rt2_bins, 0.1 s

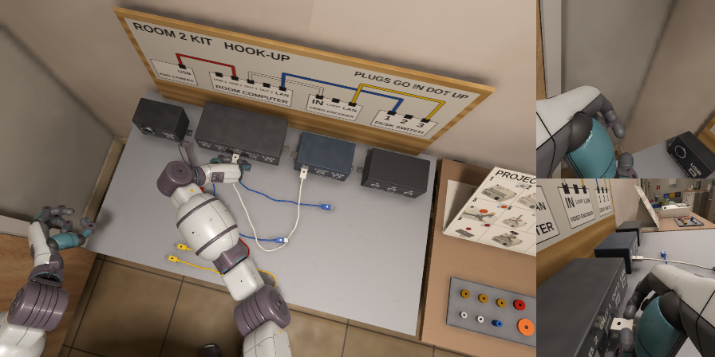R 793 -152 36, 56 -25 -79, -39 -92 2, 6, tips 25 38 133, 28 73 136, 9 56 79. L 600 237 280, 60 -40 -69, -55 -84 0, 14, tips 24 -34 134, 26 -82 136, 9 -55 93. Base. Camera 395 -221 1160, 28 -3 -96, -10 -100 0

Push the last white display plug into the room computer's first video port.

0 129 127 127 128 128 128 255 128 128 128 128 128 128 128 128 128 128 128 128 128 128 128 226 128 128 128 128 128 128 128 128 128 128 128 128
